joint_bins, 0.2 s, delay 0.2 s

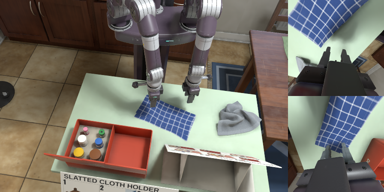R joints -25 40 29 89 1 23 -73, 421 -18 85, -1 0 -100, 99 13 -1, 37. L joints -3 37 24 109 -2 9 -77, 393 174 85, 0 0 -100, -99 -14 0, 37. Torso joints 776. Base. Camera 1152 -98 1155, -58 3 -81, 1 100 3

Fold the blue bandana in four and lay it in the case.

129 146 116 102 130 148 71 139 111 129 127 122 127 134 201 138 128 128 128 128
